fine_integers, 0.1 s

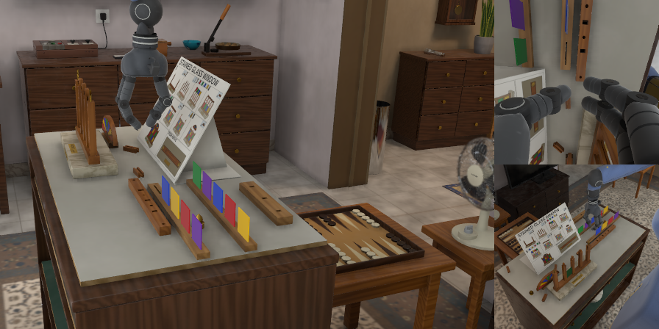R 661 -318 201, -5 0 -100, -100 -3 5, 15, tips 0 -19 177, 15 18 178, -15 18 179. Base. Camera 349 -1748 610, 36 87 -34, 93 -37 4
66079,-31751,20124,22369,-21618,-540,1485,0,-1913,17679,1517,1827,17805,-1517,1816,17856,0,0,0

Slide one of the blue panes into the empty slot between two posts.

67271,-36484,18359,22367,-21635,-409,1493,0,-1834,17675,1517,1771,17798,-1517,1810,17849,3,-1,2
